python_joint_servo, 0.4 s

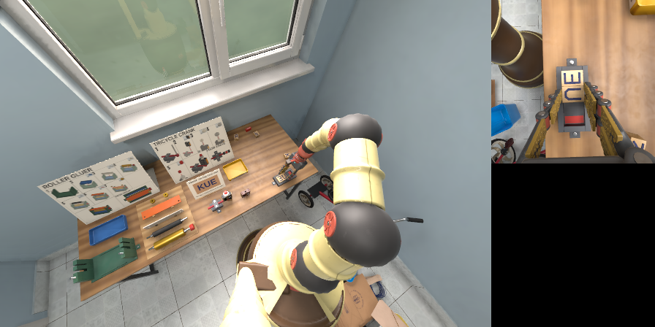R joints 9 17 61 75 21 41 30, 500 -4 51, -17 26 -95, 83 56 0, 43. Torso joints 265. Base. Camera 44 197 989, 48 5 -88, 11 -99 0
arm.servo_j([0.149, 0.300, 1.064, 1.303, 0.361, 0.722, 0.521])
arm.gripper.move(0.043)
torso.move(0.265)
base.move(0.000, 0.000, 0.000)

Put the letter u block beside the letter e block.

arm.servo_j([0.154, 0.302, 1.064, 1.300, 0.369, 0.730, 0.510])
arm.gripper.move(0.058)
